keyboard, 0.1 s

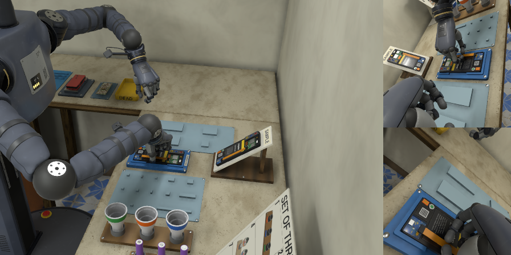R -95 821 1055, 2 100 0, 17 0 99, 0, tips 18 36 106, 19 55 108, 6 45 65, -10 42 58, -21 41 52. L -149 723 1266, 0 100 0, -57 1 82, 12, tips 17 -28 106, 17 -66 108, 6 -43 74, -10 -40 66, -21 -39 60. Base. Camera 1644, 2 55 84, 100 -3 0

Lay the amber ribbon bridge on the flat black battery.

R> f2
